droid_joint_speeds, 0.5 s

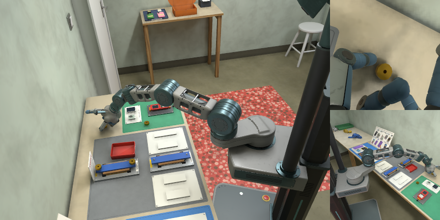R joints -29 43 72 45 -7 28 84, 872 -40 20, 57 -3 -82, -5 -100 0, 49, tips 0 -33 158, 119 0 143, 0 35 157, 23 0 98. Torso joints 579. Base. Camera 147 935 1004, 27 -74 -62, -96 -28 -8

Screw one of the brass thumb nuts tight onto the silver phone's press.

[0.00, 0.00, 0.00, 0.00, 0.00, 0.00, 0.00, 0.80, 0.000, 0.024, -0.001, 0.000, 0.000, 0.000, 0.000, -0.010, 0.002, 0.000, 0.000, 0.000, 0.000, 0.000, 0.000, 0.000]
